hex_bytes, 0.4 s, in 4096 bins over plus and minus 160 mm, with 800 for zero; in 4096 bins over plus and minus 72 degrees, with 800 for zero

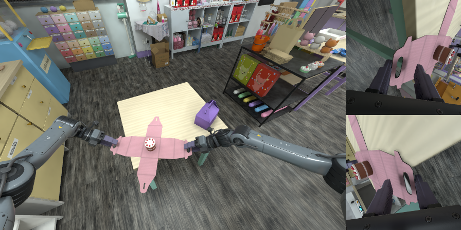R 90 656 303, -76 64 5, 64 76 -5, 44. L -342 653 331, 76 65 -5, 65 -76 -4, 44. Base. Camera 669, 0 77 64, 100 0 0

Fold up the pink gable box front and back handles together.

8067BA7C88008008009EA8028477D28008008009E9800800800
